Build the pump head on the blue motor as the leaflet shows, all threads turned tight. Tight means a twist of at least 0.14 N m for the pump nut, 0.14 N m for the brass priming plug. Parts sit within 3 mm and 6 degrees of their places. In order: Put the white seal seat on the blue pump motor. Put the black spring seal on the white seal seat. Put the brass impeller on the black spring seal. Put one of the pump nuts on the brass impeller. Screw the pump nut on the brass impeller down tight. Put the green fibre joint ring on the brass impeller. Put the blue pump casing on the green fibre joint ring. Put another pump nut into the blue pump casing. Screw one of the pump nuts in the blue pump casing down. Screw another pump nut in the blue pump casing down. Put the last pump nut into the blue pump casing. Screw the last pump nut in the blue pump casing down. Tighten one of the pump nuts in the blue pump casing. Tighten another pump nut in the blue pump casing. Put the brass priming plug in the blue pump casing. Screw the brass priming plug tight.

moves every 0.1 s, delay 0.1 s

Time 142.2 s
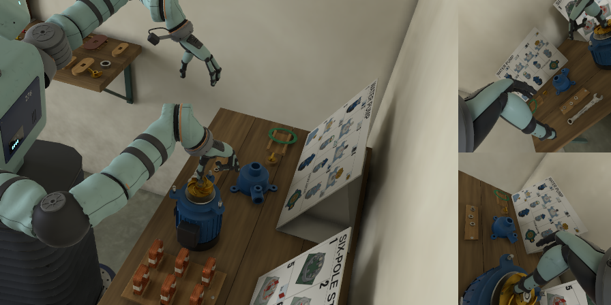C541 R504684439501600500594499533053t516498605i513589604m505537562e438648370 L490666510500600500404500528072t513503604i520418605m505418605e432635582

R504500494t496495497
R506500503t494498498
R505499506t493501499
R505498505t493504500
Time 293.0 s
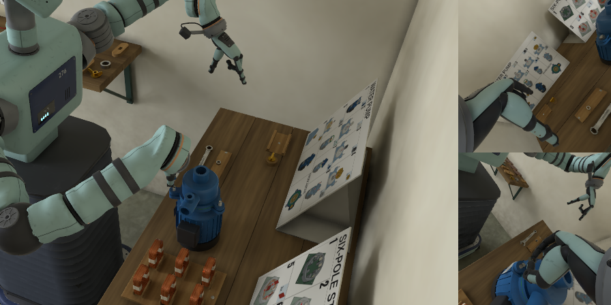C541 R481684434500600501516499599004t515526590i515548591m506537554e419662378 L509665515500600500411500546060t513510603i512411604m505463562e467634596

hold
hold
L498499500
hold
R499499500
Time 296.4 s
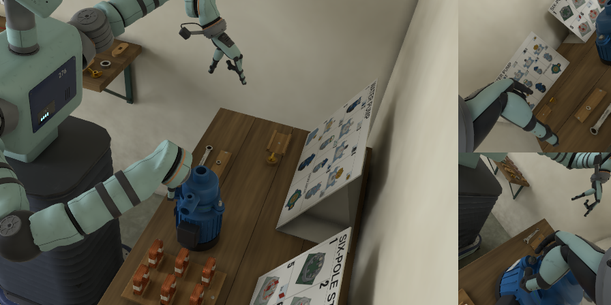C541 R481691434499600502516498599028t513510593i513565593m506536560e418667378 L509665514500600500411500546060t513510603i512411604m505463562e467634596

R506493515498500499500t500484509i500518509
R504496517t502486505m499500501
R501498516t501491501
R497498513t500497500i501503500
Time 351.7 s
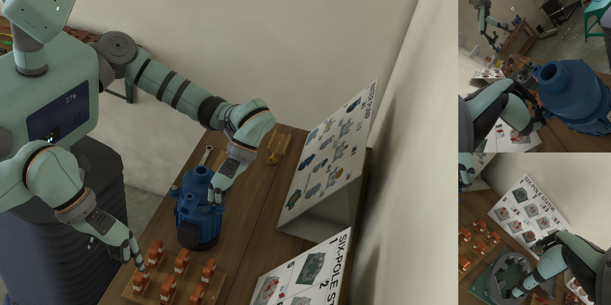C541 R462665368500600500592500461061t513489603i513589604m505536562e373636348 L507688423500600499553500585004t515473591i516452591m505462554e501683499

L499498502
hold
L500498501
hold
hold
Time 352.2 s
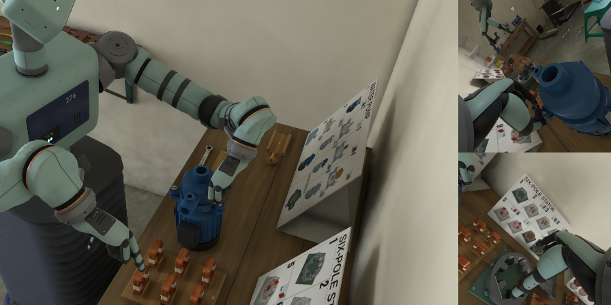C541 R462665368500600500592500461061t513489603i513589604m505536562e373636348 L507687423500600499553500585004t515473591i516452591m505462554e501683499

hold
L499501502496500502500
L499504502493500504500
L500505502495500503500
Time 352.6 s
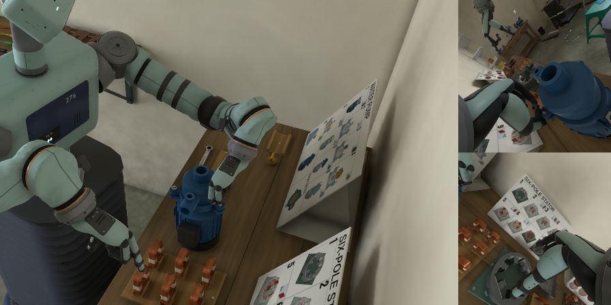C541 R462665368500600500592500461061t513489603i513589604m505536562e373636348 L506688423497600494552506585004t515473591i516452591m505462554e500686500

L500504501
hold
hold
hold
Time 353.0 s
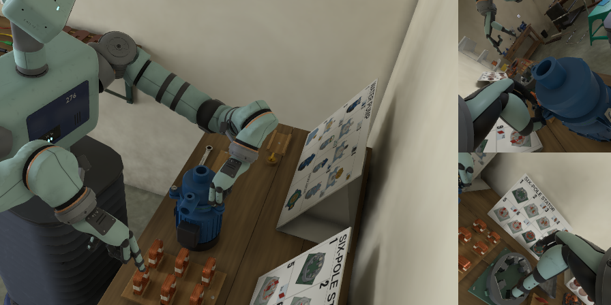C541 R462665368500600500592500461061t513489603i513589604m505536562e373636348 L507690423496600493552508585004t515473591i516452591m505462554e500688500

L499500502
L499501502
L499502501
L499502501
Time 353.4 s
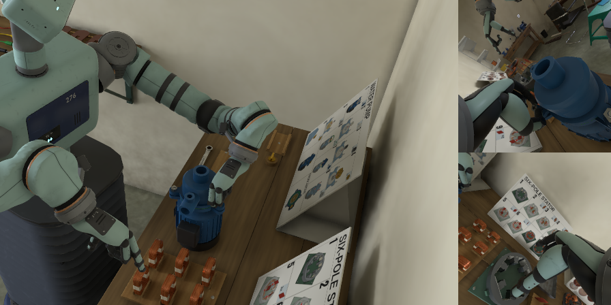C541 R462665368500600500592500461061t513489603i513589604m505536562e373636348 L506691423496600493552508585004t515473591i516452591m505462554e500689500

L499502501
L499502501
L499501501
L499500501
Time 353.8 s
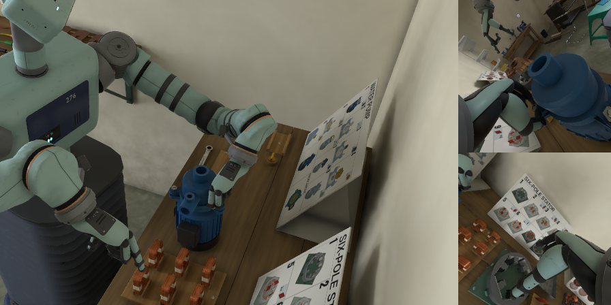C541 R462665368500600500592500461061t513489603i513589604m505536562e373636348 L506692423496600493552508585004t515474591i516452591m505462554e499690500

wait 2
Lt501497499i501503498
Lt500499500i500501500
Lt500501500i500499500
Lt500501500
Lt500502500i500498500
Lt500503501i500497500
Lt500504498i499492500m500500501
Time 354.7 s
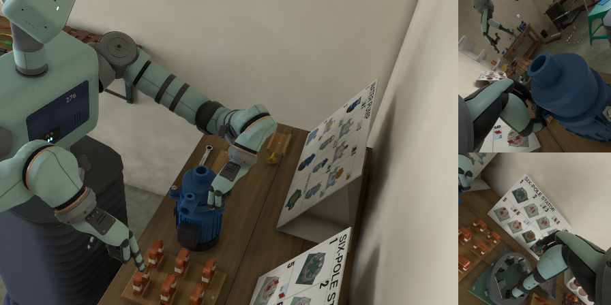C541 R462665368500600500592500461061t513489603i513589604m505536562e373636348 L506692423496600493552508585007t515476591i516450591m505462554e499690500

Lt499511499i498489500m500501504
Lt498514499i498487500m500500505
Lt498515506i498482505m500500505
L497494496503501499500t499513511i499481511m500500504
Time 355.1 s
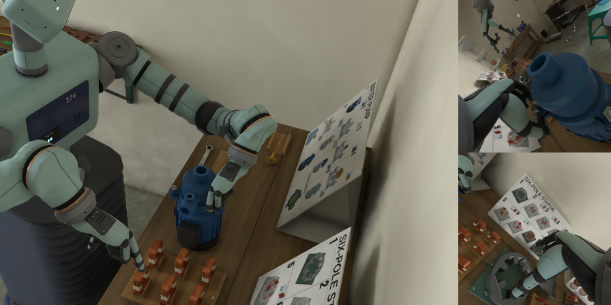C541 R462665368500600500592500461061t513489603i513589604m505536562e373636348 L506692423496600493552508585028t513489591i513435593m505463559e499690500

L494489489507502497500t499515513i499480512m500501503
L490490486506502497500t500516508i500482506
L488495488t502513503i500491502
L490498490t500507500
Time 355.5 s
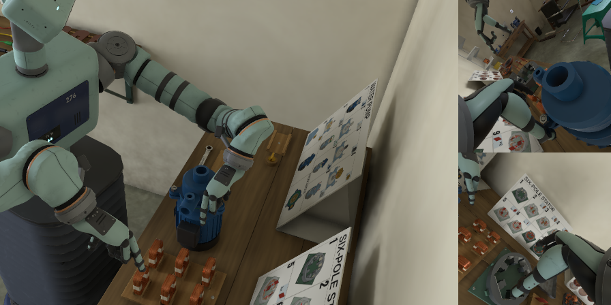C541 R462666367500600500592500461061t513489603i513589604m505536562e373636348 L503689417499600500555500584058t513508604i512411604m505464562e500683494

L494498491e494501488
L498498492
L500499493
L498499493
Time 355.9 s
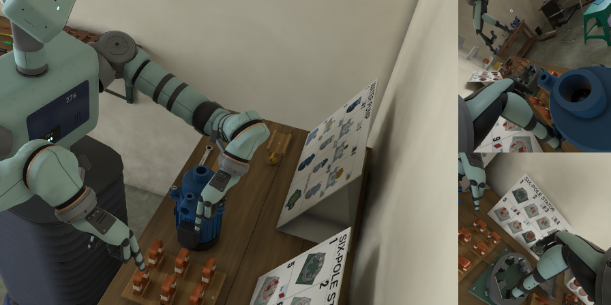C541 R462665368500600500592500461061t513489603i513589604m505536562e373636348 L502689413499600500555500584066t515516601i512411604m505464562e498683490

L494498493t497493503
L492499495t499490504
L490499498t501489504
L489498500t505490504
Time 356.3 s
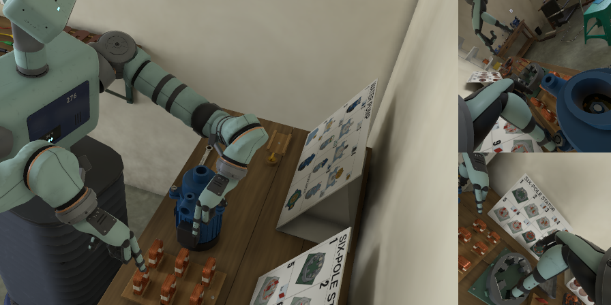C541 R462666367500600500592500461061t513489603i513589604m505536562e373636348 L500689411499600500555500583060t507511603i512411604m505464562e497683488

L490498500t506494502
L506499498t505499501
L524499496t501504499
L518499509t500505499
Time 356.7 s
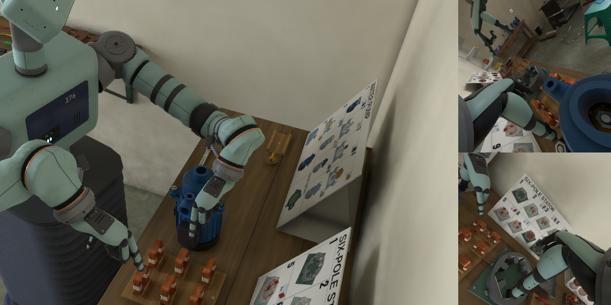C541 R462665368500600500592500461061t513489603i513589604m505536562e373636348 L502689409499600500555500584056t513506605i512411604m505464562e497681487

L500498525t500504499
L493498520
L494498504
L496498494t502500500
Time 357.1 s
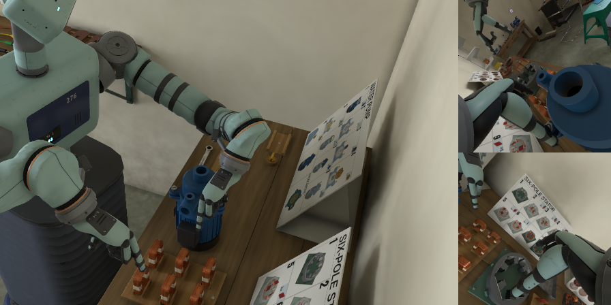C541 R462665368500600500592500461061t513489603i513589604m505536562e373636348 L502689415499600500555501584062t512512603i512411604m505464562e499683492

L499499491
L498499492t501496502e495500490
L495498493t500492503
L492499496t500490504
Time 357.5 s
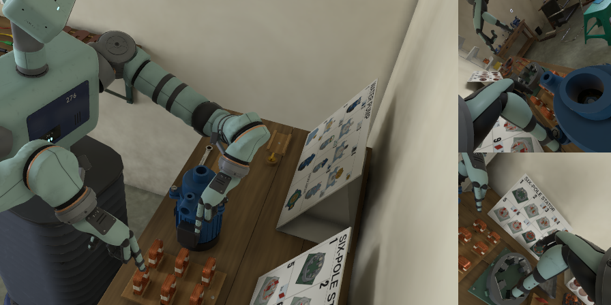C541 R462666368500600500592500461061t513489603i513589604m505536562e373636348 L501689412499600500555500584068t511518600i512411604m505464562e497683489

L490499499t502488505
L488498499t505488504
L489498499t508491504
L504499497t510493503
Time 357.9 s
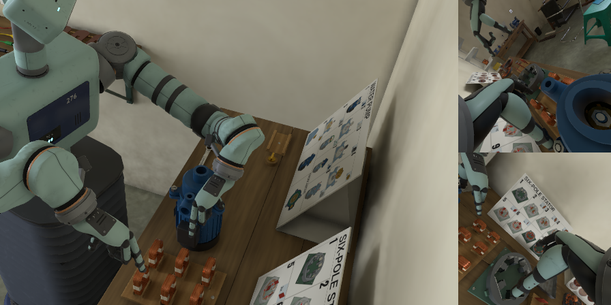C541 R462666367500600500592500461061t513489603i513589604m505536562e373636348 L497689410499600500555500583056t511506604i512411604m505464562e497683488

L524499496t503502500
L518499509t499505499
L500498525t498506498
L493498520
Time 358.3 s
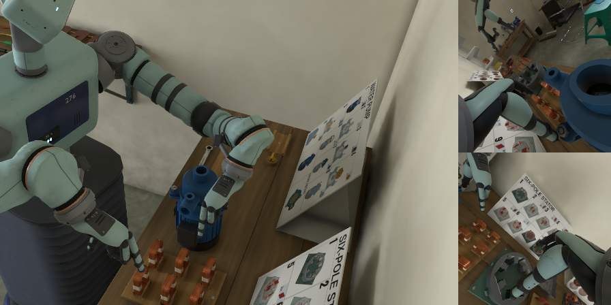C541 R462666367500600500592500461061t513489603i513589604m505536562e373636348 L503689414499600500555500584058t510508604i512411604m505464562e498683491

L494498504
L496498494t502501500
L499499492t503499501
L498499492
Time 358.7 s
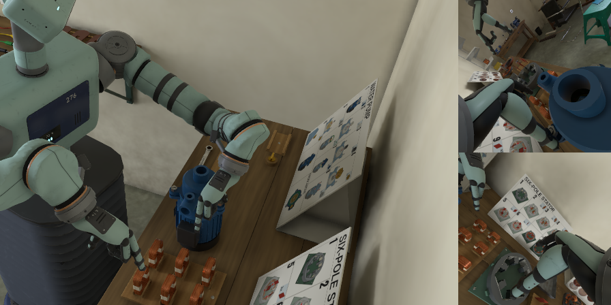C541 R462665368500600500592500461061t513489603i513589604m505536562e373636348 L502689413499600500555500584065t512515601i512411604m505464562e498683490

L495498493t502494502
L492498496t502492503e495503493
L490498500t504490504
L488498500t506491504
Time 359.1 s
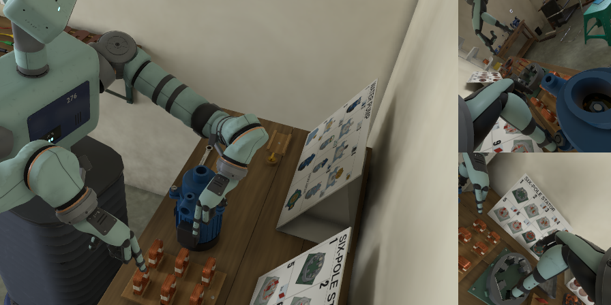C541 R463666368500600500592500461061t513489603i513589604m505536562e373636348 L500689411499600500555500583063t507513602i512411604m505464562e497683488

L489499498t509493503
L504499497t512493503
L523498497t505499501
L523498507t499503499
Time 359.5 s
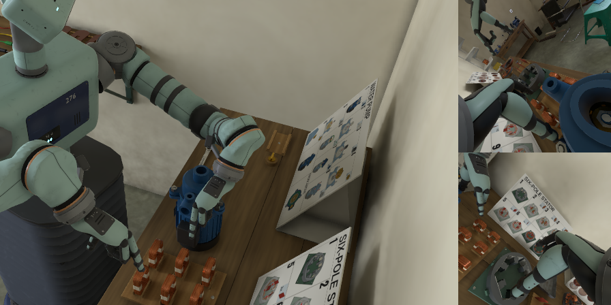C541 R462665368500600500592500461061t513489603i513589604m505536562e373636348 L502689409499600500555500584056t516506605i512411604m505464562e497681486

L512499520t497505499
L504499519
hold
hold
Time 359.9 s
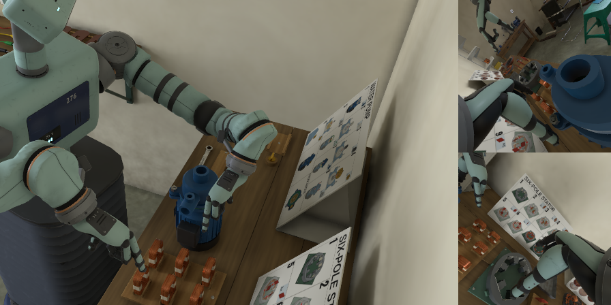C541 R462665368500600500592500461061t513489603i513589604m505536562e373636348 L506689415499600500555501584060t513510603i512411604m505464562e499682491

hold
hold
hold
hold
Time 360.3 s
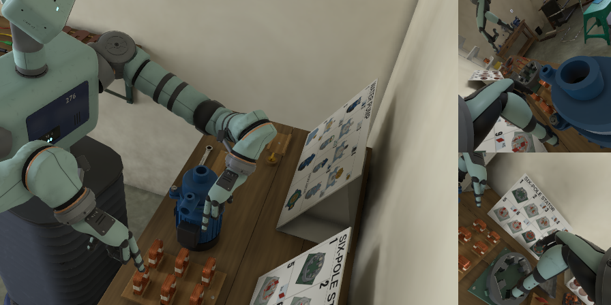C541 R462666367500600500592500461061t513489603i513589604m505536562e373636348 L505689415499600500555500584060t513510603i512411604m505464562e499682491

hold
hold
L500498502
hold
hold
L499499502
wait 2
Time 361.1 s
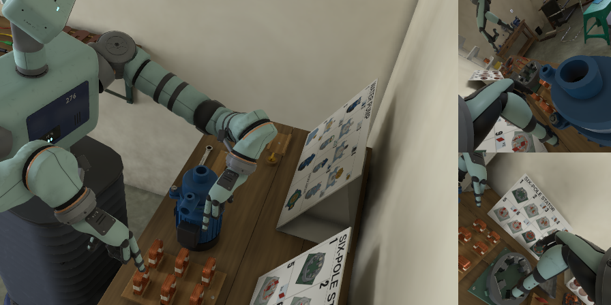C541 R462665368500600500592500461061t513489603i513589604m505536562e373636348 L506689415499600500555500584060t513510603i512411604m505464562e499682491

hold
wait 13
L492499505500500499500
L486499507
L489498501
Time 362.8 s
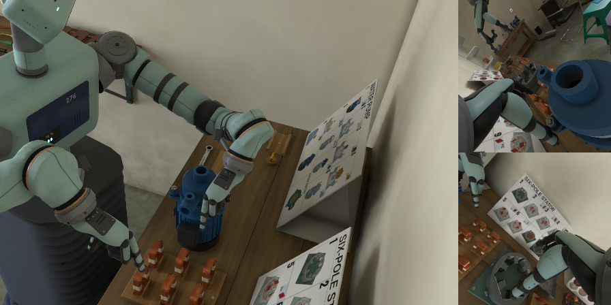C541 R462666367500600500592500461061t513489603i513589604m505536562e373636348 L503689416500600500555500584060t513510603i512411604m505464562e499684493

L495498494500500500500
L498499492
L499499492
L498498493t498495502
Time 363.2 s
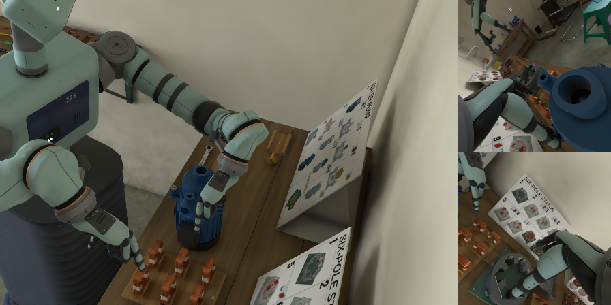C541 R462665368500600500592500461061t513489603i513589604m505536562e373636348 L502689413500600500554500584066t514516601i512411604m505464562e498683490

L494498493t498492503e494501491
L491499496t499491503
L490499499t502488504
L488498499t506489505
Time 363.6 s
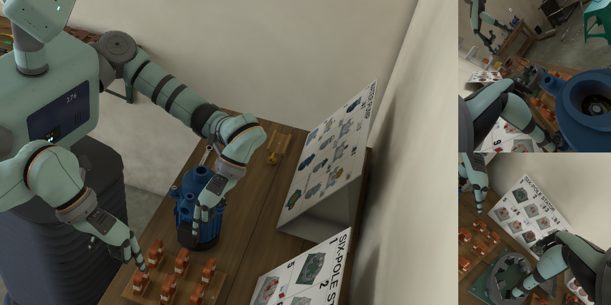C541 R462666367500600500592500461061t513489603i513589604m505536562e373635348 L500690411500600501555499584062t506512602i512411604m505464562e497683488

L491498498t509492504
L509498497t507498501
L524498498t501503499
L515499513t499505498
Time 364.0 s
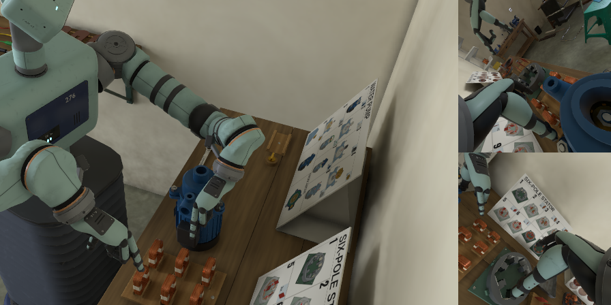C541 R462665368500600500592500461061t513489603i513589604m505536562e373635348 L502689409500600500555500584056t514506605i512411604m505464562e497681486

L498499526t499505499
L492499517
L494498501
L497498493t501500500
